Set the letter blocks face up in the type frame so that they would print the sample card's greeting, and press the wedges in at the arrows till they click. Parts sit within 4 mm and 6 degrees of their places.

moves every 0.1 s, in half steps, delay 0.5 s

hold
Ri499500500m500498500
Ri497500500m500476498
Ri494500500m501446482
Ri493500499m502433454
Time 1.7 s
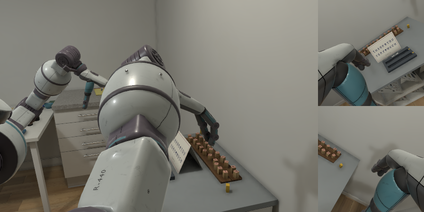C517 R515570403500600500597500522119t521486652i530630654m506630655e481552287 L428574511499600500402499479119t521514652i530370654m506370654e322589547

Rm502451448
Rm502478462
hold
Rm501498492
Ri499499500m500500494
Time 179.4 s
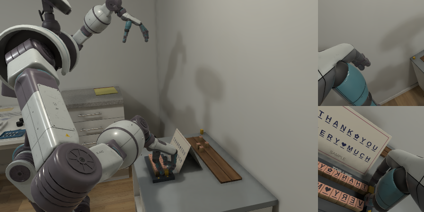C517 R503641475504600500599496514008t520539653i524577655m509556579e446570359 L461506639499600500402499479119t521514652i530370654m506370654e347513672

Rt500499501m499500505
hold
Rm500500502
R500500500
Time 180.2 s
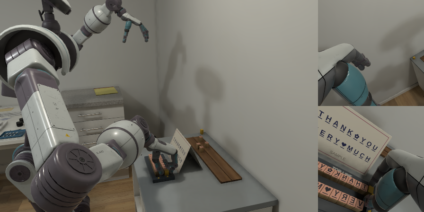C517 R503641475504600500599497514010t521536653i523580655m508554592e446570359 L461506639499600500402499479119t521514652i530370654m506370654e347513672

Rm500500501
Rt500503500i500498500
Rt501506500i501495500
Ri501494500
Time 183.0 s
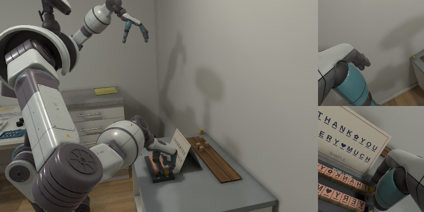C517 R503641476504600501599496512002t521543652i524574654m509556578e447570360 L461506639499600500402499479119t521514652i530370654m506370654e347513672

R500500500
R500498500
R500496500
hold
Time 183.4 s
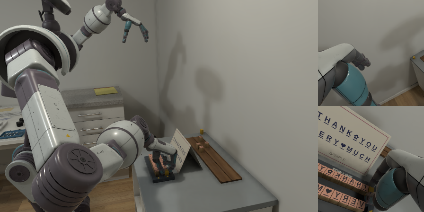C517 R503641476504600501599496512002t521543652i524574654m509556578e447570360 L461506639499600500402499479119t521514652i530370654m506370654e347513672

hold
hold
R498496500
R498494500
hold
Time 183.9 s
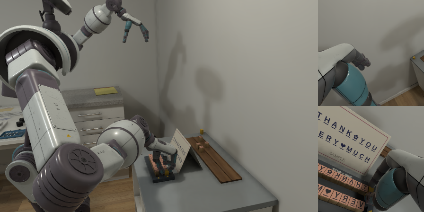C517 R503640476503600500599496512002t521543653i524574654m509556578e447570360 L461506639499600500402499479119t521514652i530370654m506370654e347513672

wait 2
R498496500t501512497i502488497
R498498501t499500500i500499500
R498500500t500499500i500501500
R498502500
Rt501500499i500500499
Rt501499500i500500499
R500502500t500497500i499502500
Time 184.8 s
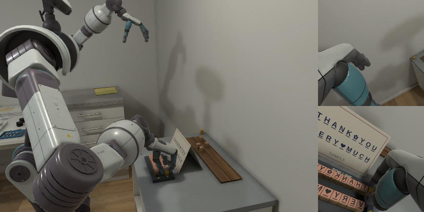C517 R503640475504600501599496512003t521542653i524575655m509556578e447570360 L462506639499600500402499479119t521514652i530370654m506370654e347513672

Rt500497500i499502500
Ri500502500
Rm500500502
R500502500t500499500i500499500
Ri500499500
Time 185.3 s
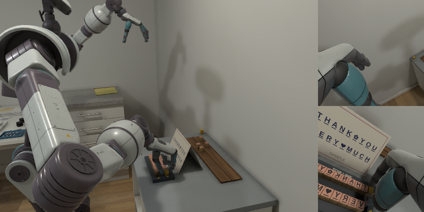C517 R502640476503600501599497512006t521540653i524577654m509556578e447570360 L461506639499600500402499479119t521514652i530370654m506370654e347513672

R500502500
hold
hold
R500476500
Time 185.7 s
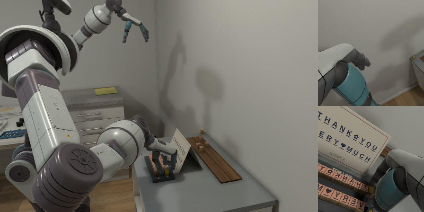C517 R502640476503600501599497512009t521538653i524579654m509556579e447570360 L461506639499600500402499479119t521514652i530370654m506370654e347513672

R500446500
R503406505i500501500m500500502e520466494
R506378512498496500500m500499506e531458499
R516360528498488500500t501499500m500500506e545460510
R524362547496478501500m500499508e560470526
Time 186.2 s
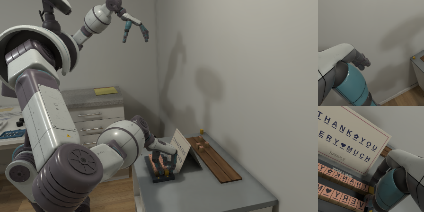C517 R502639476503600501599497512009t521537653i523578655m509556580e447570360 L462506639499600500402499479119t521514652i530370654m506370654e347513672

R535384572494468501500m500500506e576484551
R547410591494458501500m500499505
R556450612494450499500m500500503
R562480623493444496500m500500502
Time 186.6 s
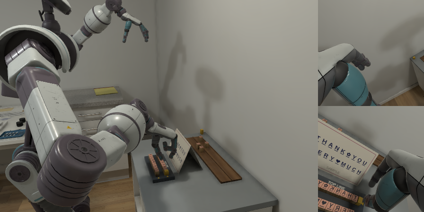C517 R504616478504600500599496515010t521537653i524579655m509555585e453562359 L461506639499600500402499478119t521514652i530370654m506370654e347512672

R565498628493442496500
R566500630495442495500e572502595
R564502630497440493500i500501500
R565502628497440493500
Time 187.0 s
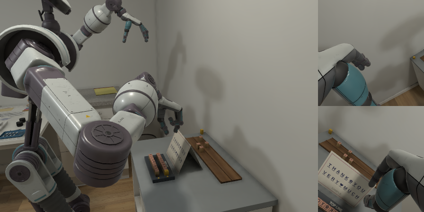C517 R513597496505600497590497543010t521536653i524580655m509554591e469561372 L461506639499600500402499478119t521514652i530370654m506370654e347512672

R565500628500440492500
R565502628500440492500
R565506628500440492500
R567512628500442492500
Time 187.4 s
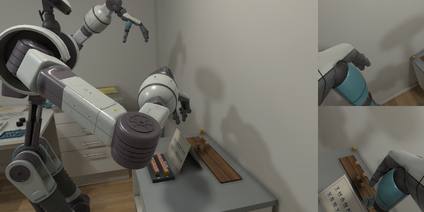C517 R526596522510599494565498576010t522536653i524580655m509554592e485562393 L462506639499600500402499478119t521514652i530370654m506370654e347512672

R565538626502442490500
R562568621504444491500
R557598608504450493500
R548614593504456493500e493532628
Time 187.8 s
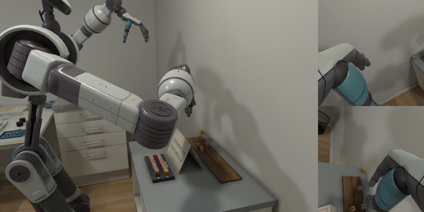C517 R540596549517598497526498597011t522536653i524580655m509554592e496559416 L461506639499600500402499478119t521514652i530370654m506370654e347512672

R537620570504466493500
R526612549501478494500
R513590526501488496500
R506562512501494496500
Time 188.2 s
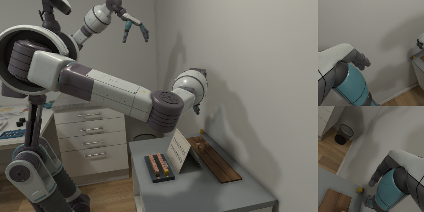C517 R553608575521597506486497599011t522536653i524580655m509554592e501561444 L461506639499600500402499478119t521514652i530370654m506370654e347512672

R504534501
hold
hold
hold
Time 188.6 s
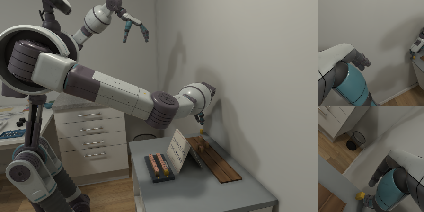C517 R559630587522597511468497595011t522536653i524580655m509554592e497568464 L462506639499600500402499478119t521514652i530370654m506370654e347512672

hold
hold
R505502505
R510506511
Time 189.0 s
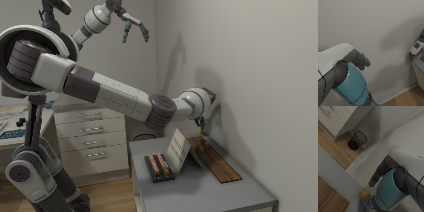C517 R559634587523597511467497594011t522536653i524580655m509554592e496570465 L461506639499600500402499479119t521514652i530370654m506370654e347513672

R511512513
R511520513
R508526508500502500500
R503526503i500499500
R500522500t500503500i500496500
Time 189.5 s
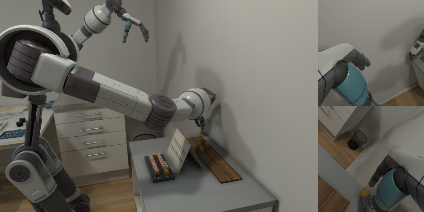C517 R560635587523597511467497594011t522536653i524580655m509554592e496570467 L461506639499600500402499479119t521514652i530370654m506370654e347513672

R500516500t500503501
Ri500496500
Rt499503500i500496500
Rt500505500i501496500
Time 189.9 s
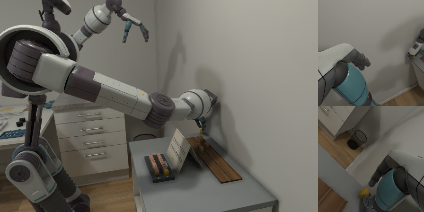C517 R562639589523597511468497595011t522536653i524580655m509554592e494571472 L461506639499600500402499478119t521514652i530370654m506370654e347513672

Rt500502500i500498500
R500498500t501508498i501493498m500500499
R500482500t502516494i503484494m500500496e509488490
R500456500t503523491i504478491
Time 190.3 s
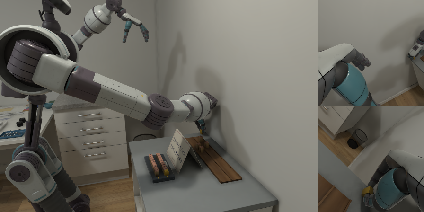C517 R562642589523597511468497595006t522539653i524576655m509554592e494572472 L461506639499600500402499479119t521514652i530370654m506370654e347513672

R500418498m500500496
R497390495500502500500i503479492m500500496
R491368486500506500500m500500496e531448448
R484358474500512502500m500500496e532442434
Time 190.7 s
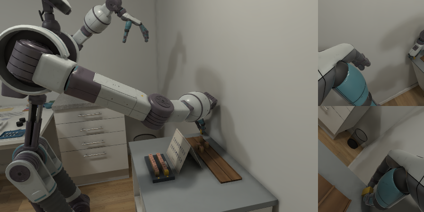C517 R562641589523597511468497595003t521541653i524575655m509554592e494571472 L461506639499600500402499479119t521514652i530370654m506370654e347513672

R472358452500520502500e530444408
R460366433501530502500t504519494m500500496e522450390
R445390409502540500500
R437414393500546500500m500500496
